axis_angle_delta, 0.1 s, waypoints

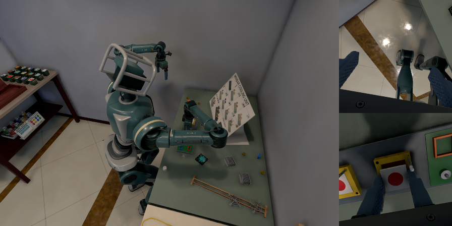R 359 -109 67, -1 0 -100, -71 -71 1, 37. L 385 288 280, 0 0 -100, 0 -100 0, 110. Base. Camera -154 -761 1011, 35 63 -69, 86 -51 -2

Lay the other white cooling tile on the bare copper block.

right position: 0.1 -0.2 -1.0; gripper: 0.1
left position: 0.1 0.1 0.0
base: 0.0 0.0 0.0
